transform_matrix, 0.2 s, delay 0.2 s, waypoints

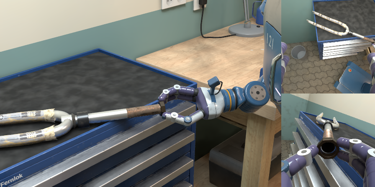R 362 -238 986, 97 23 -1, 21 -90 38, 29, tips 0 -24 145, 12 22 146, -12 22 145. L 571 194 1417, 35 -58 -74, -83 -56 4, 126, tips 0 75 145, 12 -74 147, -12 -74 147. Camera 400 717 1474, 2 -91 -42, -100 -2 -2
right matrix: -0.077 0.215 0.974 0.362 0.368 -0.901 0.228 -0.238 0.927 0.376 -0.010 0.986; gripper: 0.029; thumb: 0.000 -0.024 0.145; index: 0.012 0.022 0.146; middle: -0.012 0.022 0.145
left matrix: 0.435 -0.830 0.349 0.571 -0.599 -0.556 -0.576 0.194 0.672 0.042 -0.739 1.417; gripper: 0.126; thumb: 0.000 0.075 0.145; index: 0.012 -0.074 0.147; middle: -0.012 -0.074 0.147

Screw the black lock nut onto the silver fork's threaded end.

right matrix: 0.081 0.196 0.977 0.362 -0.307 -0.928 0.211 -0.238 0.948 -0.317 -0.015 0.986; gripper: 0.015; thumb: 0.000 -0.010 0.140; index: 0.012 0.010 0.142; middle: -0.012 0.016 0.143
left matrix: 0.435 -0.827 0.356 0.571 -0.596 -0.561 -0.575 0.195 0.675 0.038 -0.737 1.417
